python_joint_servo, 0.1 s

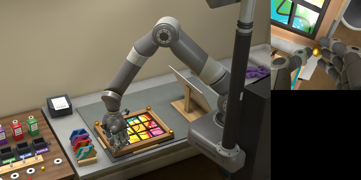R joints -33 42 4 108 -14 35 -155, 476 309 87, 0 0 -100, -99 -12 0, 20, tips 0 -20 175, 30 15 176, 0 23 179, -30 15 177. Torso joints 837. Base. Camera -825 1214 1363, 67 -53 -52, -63 -78 -1
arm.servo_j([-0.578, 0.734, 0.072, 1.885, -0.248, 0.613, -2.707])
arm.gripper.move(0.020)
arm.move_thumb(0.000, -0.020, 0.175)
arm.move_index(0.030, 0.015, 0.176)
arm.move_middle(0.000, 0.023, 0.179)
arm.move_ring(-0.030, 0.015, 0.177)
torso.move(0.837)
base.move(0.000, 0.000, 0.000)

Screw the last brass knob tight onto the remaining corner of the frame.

arm.servo_j([-0.572, 0.737, 0.073, 1.887, -0.246, 0.605, -2.708])
arm.gripper.move(0.005)
arm.move_thumb(0.000, -0.014, 0.173)
arm.move_middle(0.000, 0.013, 0.176)
